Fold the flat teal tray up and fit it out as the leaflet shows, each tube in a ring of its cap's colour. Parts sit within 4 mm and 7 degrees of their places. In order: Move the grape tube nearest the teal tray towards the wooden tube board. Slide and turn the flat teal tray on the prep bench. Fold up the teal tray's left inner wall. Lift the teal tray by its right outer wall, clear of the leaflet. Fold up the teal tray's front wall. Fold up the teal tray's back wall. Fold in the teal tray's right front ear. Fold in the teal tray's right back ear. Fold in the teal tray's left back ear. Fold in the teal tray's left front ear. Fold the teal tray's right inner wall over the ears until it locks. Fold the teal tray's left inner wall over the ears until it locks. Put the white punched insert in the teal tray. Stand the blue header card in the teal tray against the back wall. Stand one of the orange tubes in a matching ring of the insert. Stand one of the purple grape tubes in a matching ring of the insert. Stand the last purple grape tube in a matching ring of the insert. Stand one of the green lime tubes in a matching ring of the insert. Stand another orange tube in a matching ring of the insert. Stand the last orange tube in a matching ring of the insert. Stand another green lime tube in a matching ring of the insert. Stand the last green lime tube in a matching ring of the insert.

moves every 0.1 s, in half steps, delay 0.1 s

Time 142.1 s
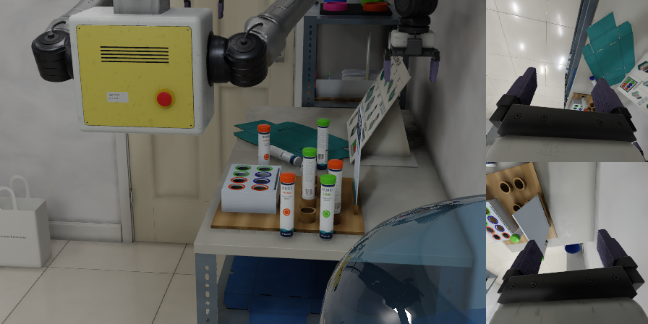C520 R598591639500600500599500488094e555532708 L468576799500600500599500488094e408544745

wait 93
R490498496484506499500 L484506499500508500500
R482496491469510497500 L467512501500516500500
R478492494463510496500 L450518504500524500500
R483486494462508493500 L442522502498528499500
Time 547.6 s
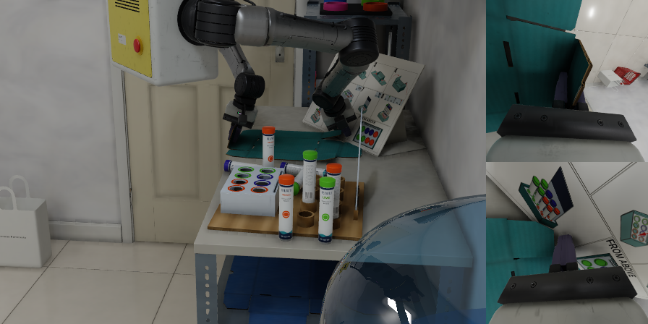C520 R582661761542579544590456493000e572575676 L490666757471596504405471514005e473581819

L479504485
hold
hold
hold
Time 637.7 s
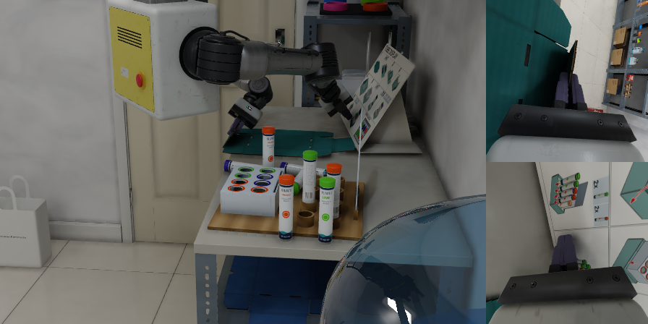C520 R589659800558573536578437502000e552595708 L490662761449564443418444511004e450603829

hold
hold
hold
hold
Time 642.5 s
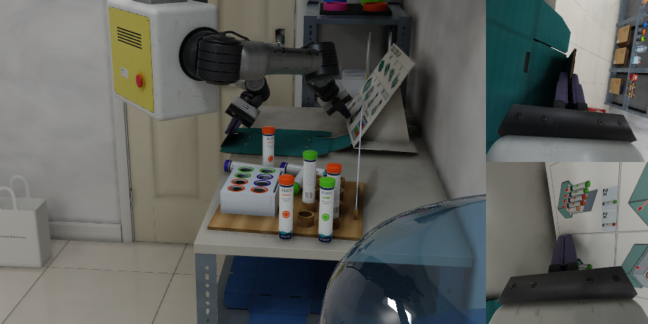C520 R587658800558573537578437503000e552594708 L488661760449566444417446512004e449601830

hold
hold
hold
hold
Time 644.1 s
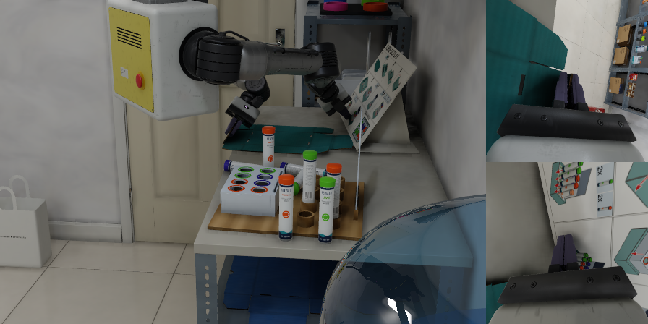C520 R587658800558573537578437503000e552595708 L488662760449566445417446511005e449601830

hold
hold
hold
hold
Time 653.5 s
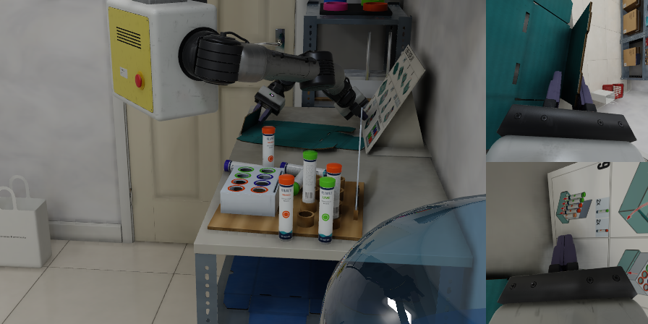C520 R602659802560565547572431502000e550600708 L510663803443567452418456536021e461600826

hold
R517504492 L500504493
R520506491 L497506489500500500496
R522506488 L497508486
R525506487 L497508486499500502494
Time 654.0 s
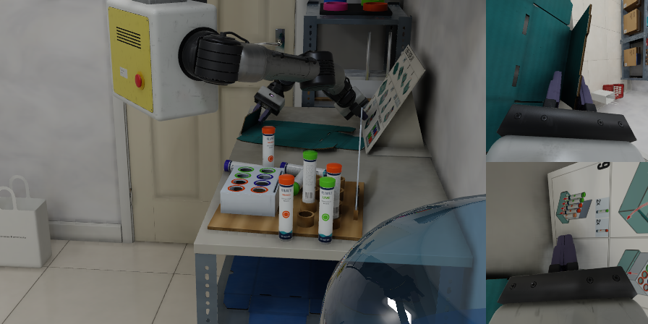C520 R602659802560565547572431502000e551600707 L509663802443567452418456536018e461600826

R528508485 L498508485
R529508483 L498508485
L496508483
L497510482499500502485
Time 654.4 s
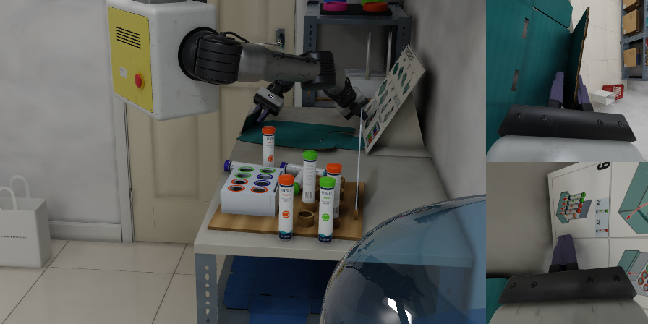C520 R602659802560565547573431502000e551600707 L508663800443567452418456536015e460600826

L496510483
L497508489
L495508492
L494508491502496501500
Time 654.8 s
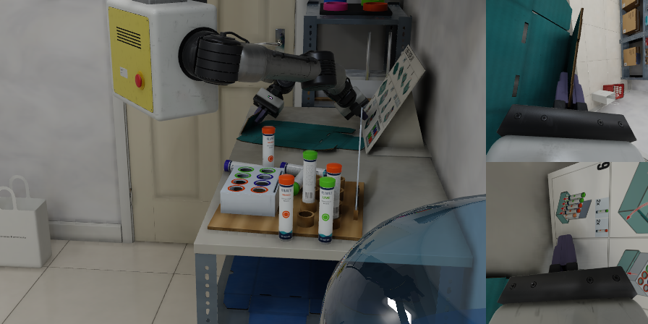C520 R602659802560565548573431502000e551600707 L508664799442566453419456538003e461601826

L493508493
L491510492503494502500
L490510494
L490512494
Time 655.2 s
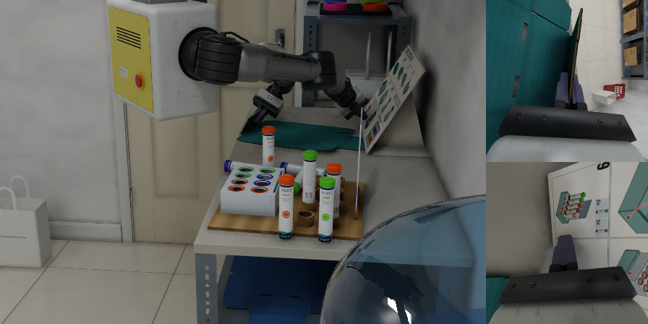C520 R602659802559565547573432502000e551600707 L508664799442566452419456538003e460601826

hold
L489510495
hold
hold
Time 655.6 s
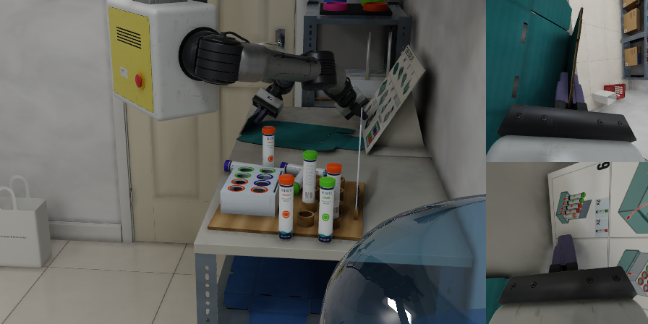C520 R602659802559565548573431502000e551600707 L508664798443566452418457538003e460601826

hold
L490510494
L488510493504494505500
L486510492504492505500
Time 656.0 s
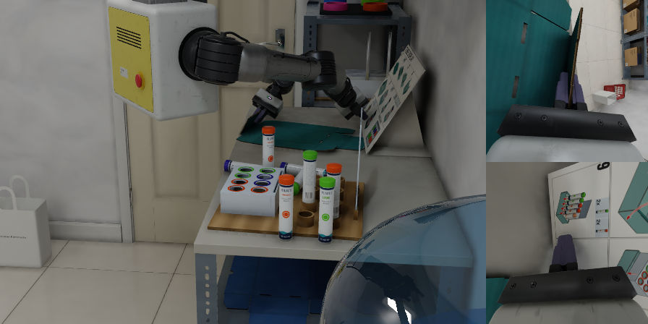C520 R602659802560565547573431502000e551600707 L507664798442566452418456538003e460601826

L486510492
L485510491
L484512488506492506500
L484512488
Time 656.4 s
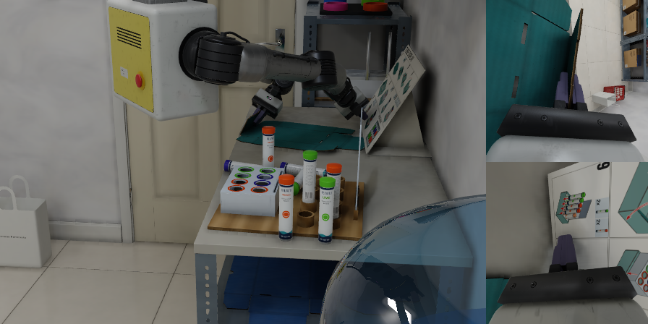C520 R602659802559565547573432502000e551600707 L507664797443566451418456536003e459601827

L482512487
L482512487
L481512488506492506500
L483512489e492496505
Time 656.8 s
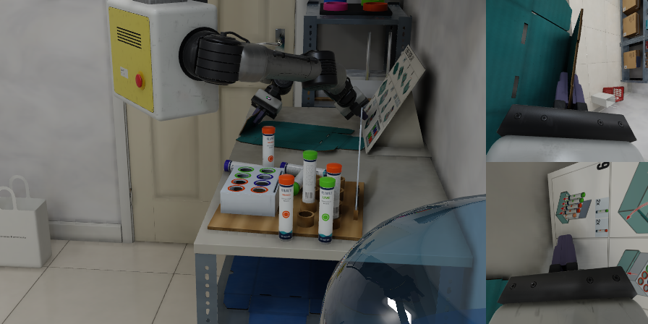C520 R602659802560565547573432502000e551600707 L507664796443566451418455535004e458601827

L483512489
hold
hold
hold
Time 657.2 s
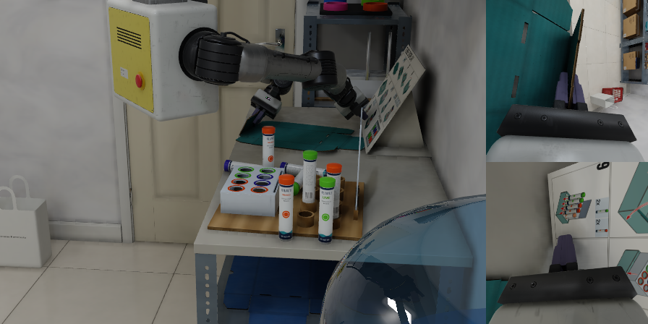C520 R602659802560565547573432502000e551600707 L506664796443566451418455535004e458600827

hold
L484512492
L483512489504494505500
L481512488505492508500
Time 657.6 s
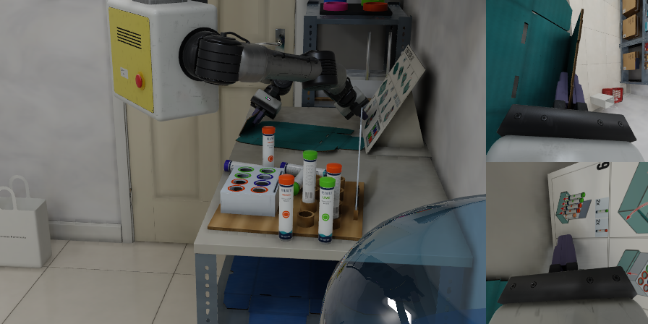C520 R602659802560565547573432502000e551600707 L506664795443566450418455534003e458600827

L481512486
L479512485
L478512482506492506500
L478514482
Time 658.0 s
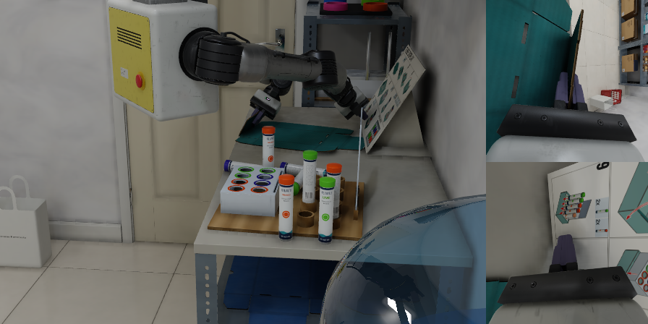C520 R602659802560565547573432502000e552600707 L506664794444565449417454532004e457601827

L478514482505494508500
L477514484506494509500
L477514484
L477514484
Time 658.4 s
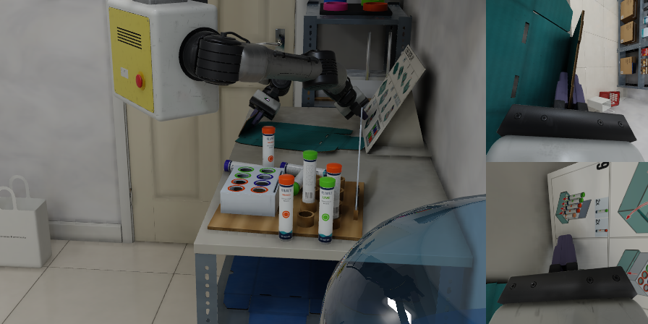C520 R602659802560565547573432502000e552600707 L505664793444565449417453531004e457601828

hold
L480514487
L480514490506494506500
hold
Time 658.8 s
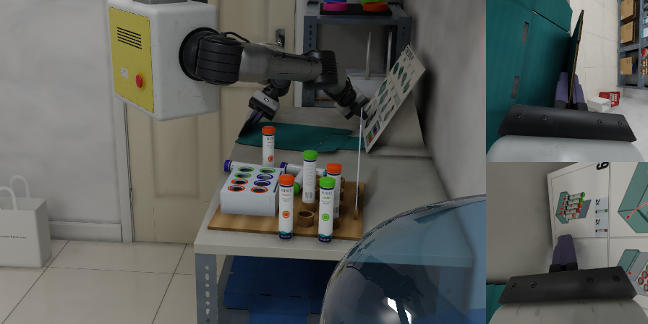C520 R602659802560565547573432502000e552600707 L504664792444565449417453530004e457601828

hold
hold
L480512490
L480512487
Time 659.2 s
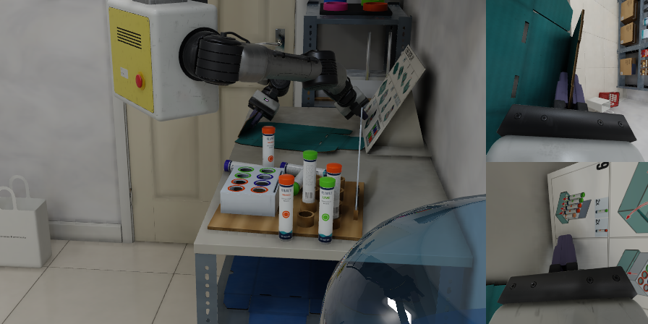C520 R602659802560565547573432502000e552600707 L504664792444565448417453530004e456601828

L481512486505494508500
L479514485
L478514482505494508500
L477514481505492508500
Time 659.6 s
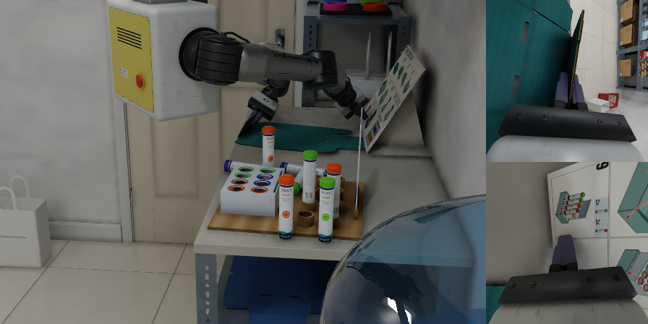C520 R602659802560565547573432502000e552600707 L504664791444565448417452529004e456601828

L476514478505492508500
L476514478
L477514481505494508500
L480514487
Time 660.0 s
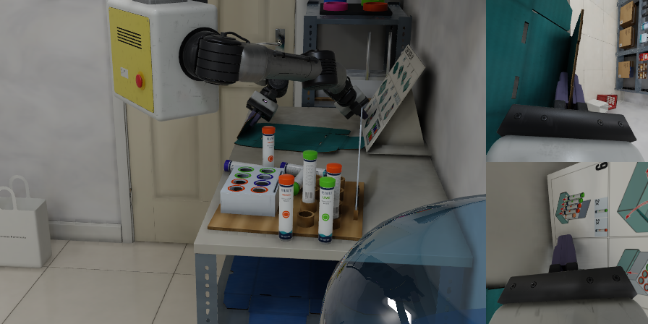C520 R602658802560565548573431502000e551600707 L503664788445564447417451527003e455601828

L480514490505494508500
L482514491505494508500
hold
hold
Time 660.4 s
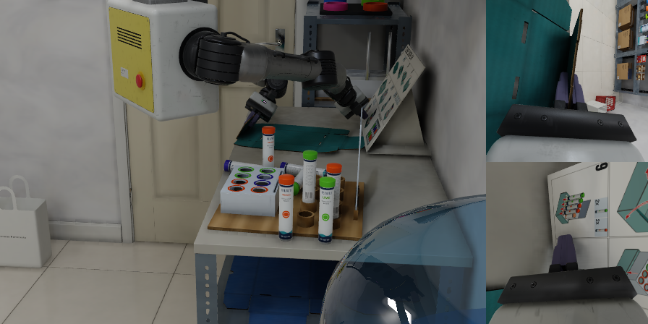C520 R602658803560564548573431502000e551600707 L502664787445564446417450526003e455601828

hold
hold
hold
hold
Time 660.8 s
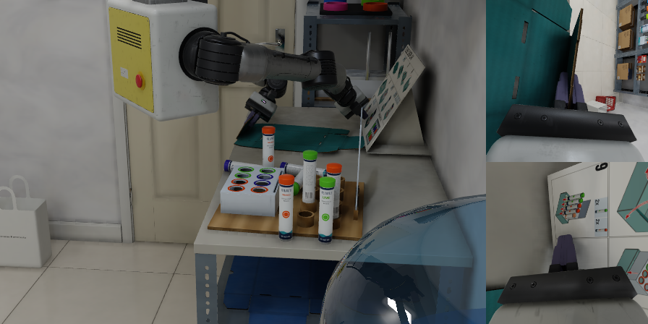C520 R602658803560564548573431502000e551600707 L502664787445564446417450526003e455601828

hold
hold
hold
hold
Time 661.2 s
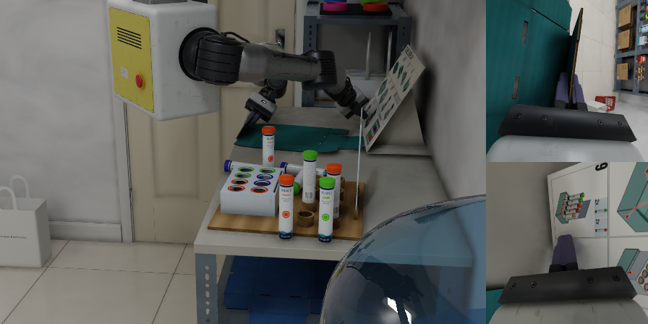C520 R602658803560564548573431502000e551600707 L502664788445564447417450526003e455601828

hold
hold
hold
R530514478
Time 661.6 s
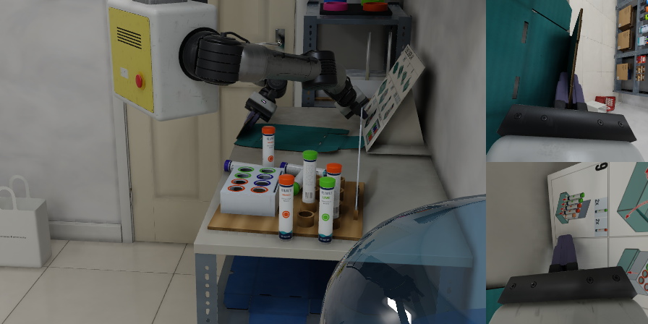C520 R602658803560564548573431502000e551600707 L502664788445564446417450526003e455601828

L484514492503496507500
R531514477 L482512491
L480512490503494507500
L479514489
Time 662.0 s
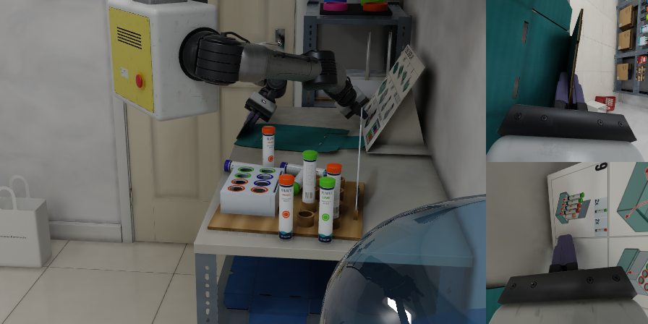C520 R602658803559564548573431502000e551600707 L502664787446565446417451525003e454601829

R533516478 L479514489
L477514491504494509500
R534516476 L477514491
L476514490
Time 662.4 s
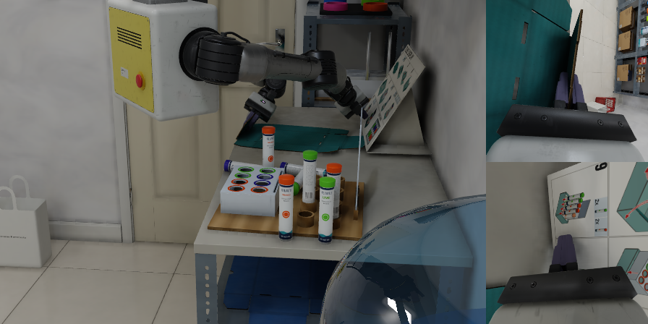C520 R602658803559564548573431502000e551600707 L502664787446564446417450524003e454601829

R535516474
L473514490505496510500
R536518475
hold
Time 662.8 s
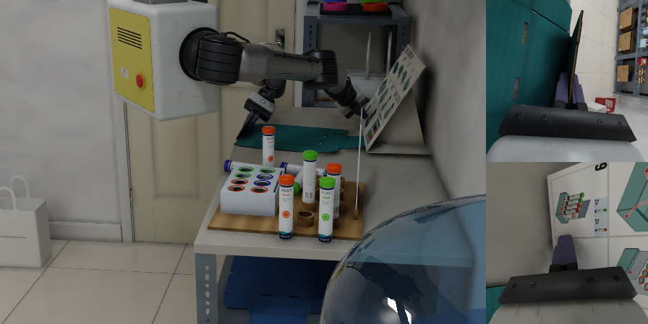C520 R602658802559565548573432502000e552600706 L501664786447565446416451523004e453601829

L475514491
hold
hold
hold
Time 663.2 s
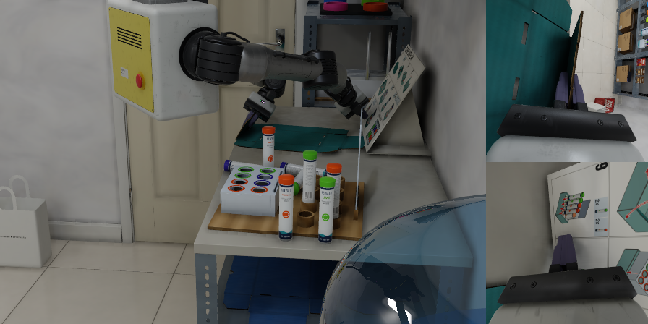C520 R602658802559565548573432502000e552600706 L501664786446564445416450523003e453601829

L476514492
L475514491
L476514490504496509500
L476514490503496511500
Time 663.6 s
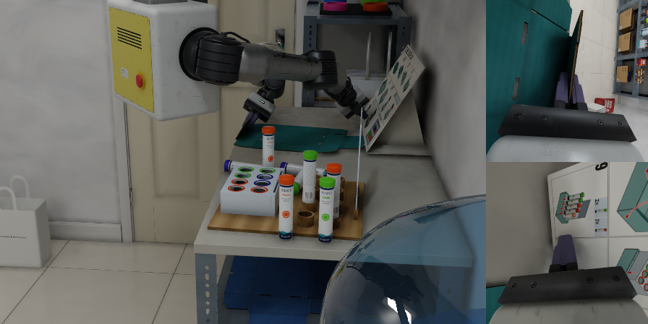C520 R602658802559565548573432502000e552600706 L501664786447565445416450523003e453601829

L476512490
L475514487504496509500
L475514487504496509500
hold
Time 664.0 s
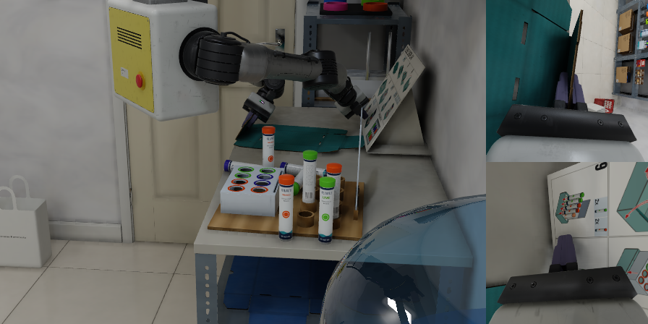C520 R602658802559565548573432502000e552600706 L500664785446564445417449522003e453601829

L477514488
hold
L482512491504498509500
L483512489
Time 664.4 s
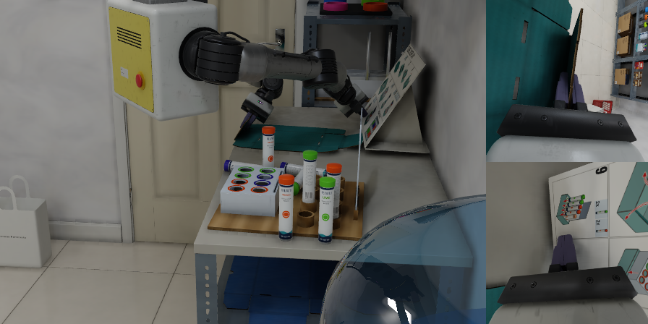C520 R601657804559564549572431502000e552599707 L499664784446564444417448521003e452602829

R501504491500500500500 L501502491499500497500
R502506489
hold
hold
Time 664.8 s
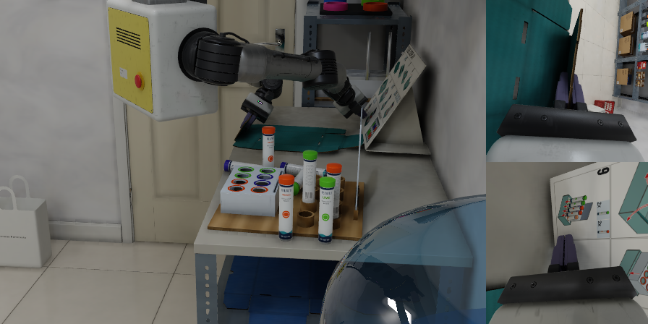C520 R601657802559563550572431502000e552599706 L500664783448564444416450521003e452602829

R502502501
hold
hold
hold
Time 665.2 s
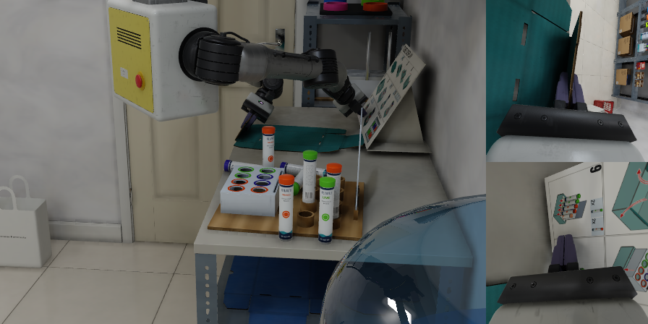C520 R600656803559564549572431502000e552598706 L500664784448565444416450521003e452602829

hold
hold
hold
L494506494501500503500
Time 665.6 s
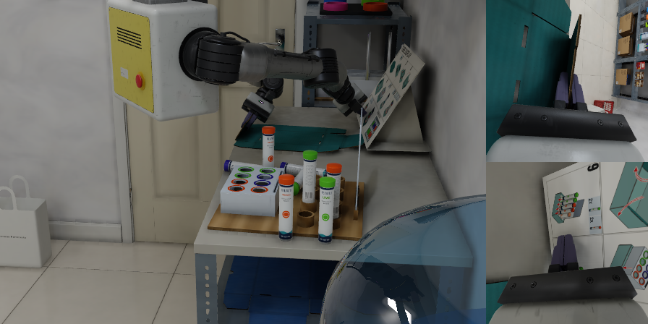C520 R600656803559563549572431502000e552598706 L500663784447564444416449521003e452601829

hold
hold
hold
L495506492
